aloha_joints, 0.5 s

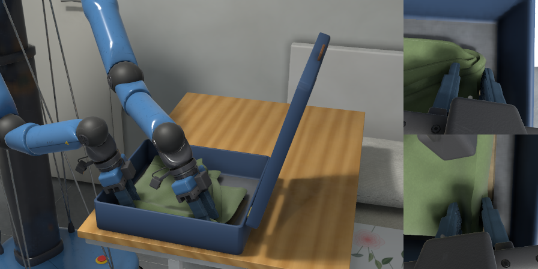R joints -14 17 95 12 -94 -22, 570 -45 50, 24 28 -93, 63 -77 -7, 30. L joints -19 45 46 -18 -66 44, 754 50 50, 48 14 -87, 35 -94 5, 30. Torso joints 648. Base. Camera 1593 -770 886, -64 61 -46, 69 72 -1
[-0.332, 0.779, 0.796, -0.318, -1.150, 0.766, 0.31, -0.246, 0.296, 1.651, 0.211, -1.635, -0.377, 0.32, 0.648, 0.000, 0.000, 0.000]

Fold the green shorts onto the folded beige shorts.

[-0.332, 0.769, 0.848, -0.312, -1.190, 0.751, 0.32, -0.244, 0.303, 1.677, 0.213, -1.667, -0.372, 0.32, 0.648, 0.000, 0.000, 0.000]
